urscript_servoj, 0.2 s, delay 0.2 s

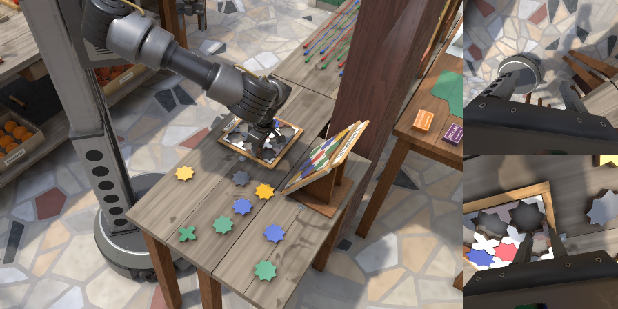R joints 65 28 -108 82 -57 -12 8, 463 -225 836, -7 7 -99, -72 -69 0, 33. L joints 79 64 -111 131 -69 -23 45, 319 379 983, 0 0 -100, 95 -30 0, 80. Torso joints 914. Base. Camera 192 -1136 1879, 13 65 -75, 98 -19 0
servoj([1.1403, 0.4940, -1.8812, 1.4289, -0.9931, -0.2022, 0.1376]) # right
rq_move(179) # right
servoj([1.3812, 1.1244, -1.9412, 2.2884, -1.1959, -0.4054, 0.7932]) # left
rq_move(70) # left
set_torso([0.914])
set_base([0.000, 0.000, 0.0000])

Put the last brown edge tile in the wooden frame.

servoj([1.1372, 0.4925, -1.8817, 1.4266, -0.9909, -0.2039, 0.1364]) # right
rq_move(145) # right
set_base([0.000, 0.000, -0.0003])
